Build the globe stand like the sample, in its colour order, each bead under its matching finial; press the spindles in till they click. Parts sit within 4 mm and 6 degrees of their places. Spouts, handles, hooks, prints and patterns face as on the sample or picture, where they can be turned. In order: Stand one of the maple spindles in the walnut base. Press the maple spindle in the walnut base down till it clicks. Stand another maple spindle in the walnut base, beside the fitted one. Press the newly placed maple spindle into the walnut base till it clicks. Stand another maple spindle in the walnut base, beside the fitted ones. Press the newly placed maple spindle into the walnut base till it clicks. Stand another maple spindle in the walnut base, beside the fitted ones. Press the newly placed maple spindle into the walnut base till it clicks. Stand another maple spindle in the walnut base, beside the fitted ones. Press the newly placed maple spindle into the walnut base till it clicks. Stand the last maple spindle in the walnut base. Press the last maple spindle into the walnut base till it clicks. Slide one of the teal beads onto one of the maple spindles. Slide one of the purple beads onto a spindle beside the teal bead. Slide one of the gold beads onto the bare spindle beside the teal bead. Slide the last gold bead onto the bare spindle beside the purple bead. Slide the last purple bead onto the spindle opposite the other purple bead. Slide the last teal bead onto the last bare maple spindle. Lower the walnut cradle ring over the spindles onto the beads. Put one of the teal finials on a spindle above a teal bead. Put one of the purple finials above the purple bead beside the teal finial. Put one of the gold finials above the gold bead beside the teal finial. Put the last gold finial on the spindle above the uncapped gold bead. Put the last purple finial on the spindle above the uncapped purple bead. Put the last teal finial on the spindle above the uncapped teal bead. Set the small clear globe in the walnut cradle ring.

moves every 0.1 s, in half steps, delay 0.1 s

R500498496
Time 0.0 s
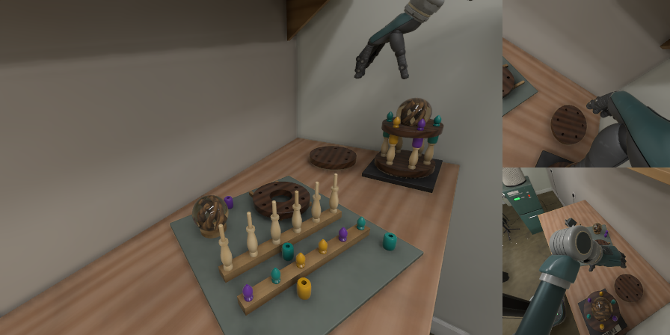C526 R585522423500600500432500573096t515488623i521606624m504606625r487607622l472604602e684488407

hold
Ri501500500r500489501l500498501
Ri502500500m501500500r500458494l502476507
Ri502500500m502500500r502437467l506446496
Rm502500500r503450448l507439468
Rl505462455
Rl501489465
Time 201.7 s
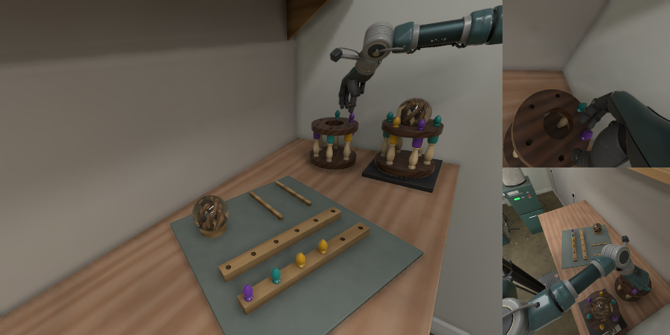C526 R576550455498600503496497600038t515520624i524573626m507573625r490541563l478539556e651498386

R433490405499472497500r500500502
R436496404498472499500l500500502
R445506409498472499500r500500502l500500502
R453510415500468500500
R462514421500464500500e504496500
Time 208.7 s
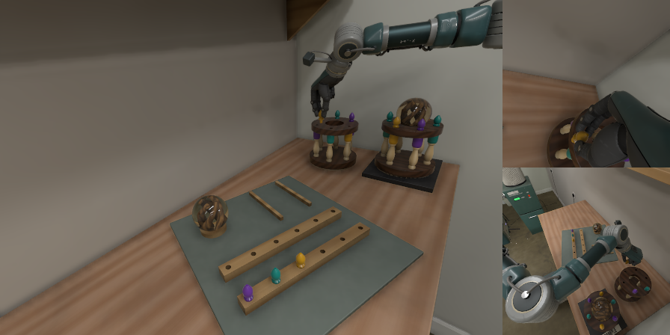C526 R554550450503600498477502597009t515532624i524556626m506556625r490543556l478542551e635499391

R528472592501538498500
R523480574501538498500
R518496561503532499500
R518518557503520499500
R516540547
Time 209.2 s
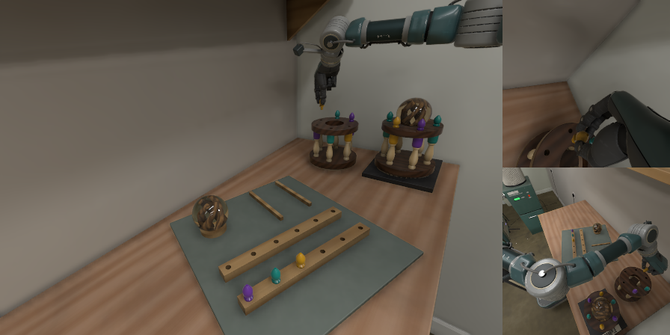C526 R559546471503600497507503600009t515532624i523556626m505556625r490543556l478542551e622498393

R510550527502502501500
R503540508
R501520498
hold
hold
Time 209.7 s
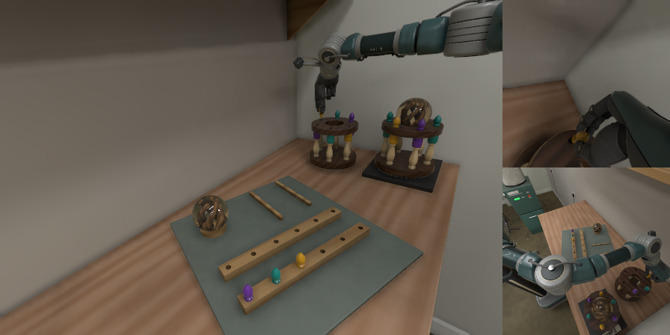C526 R561555477503600498509502600009t515532624i523556626m505556625r490543556l478542551e617501393

hold
hold
hold
R501496494
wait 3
R502502496504500502500
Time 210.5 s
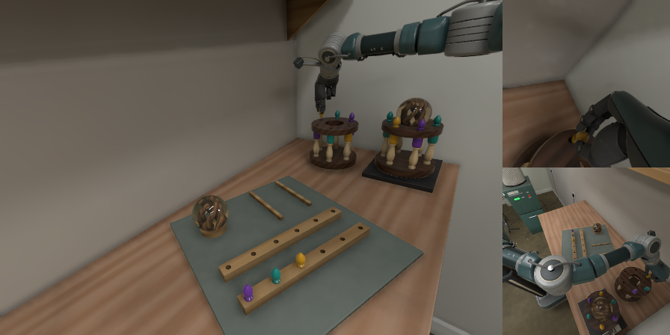C526 R561555477503600498509502600009t515532624i523556626m505556625r490543556l478542551e617501393

R503506495505500503500
R503510495505500503500
R502508496
R502508496
R500508496
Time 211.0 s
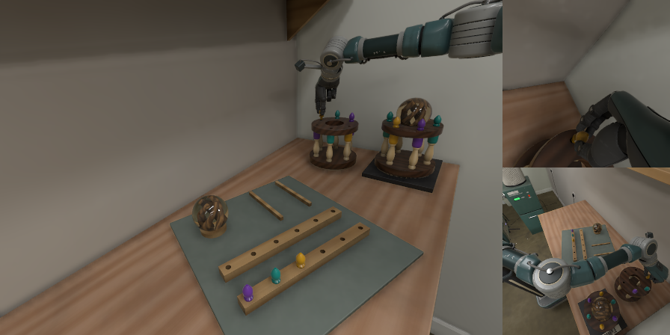C526 R561557477501600501509499600009t515532624i523556626m505556625r490543556l478542551e619502393

R500510496
R502512496
R502512496
hold
hold
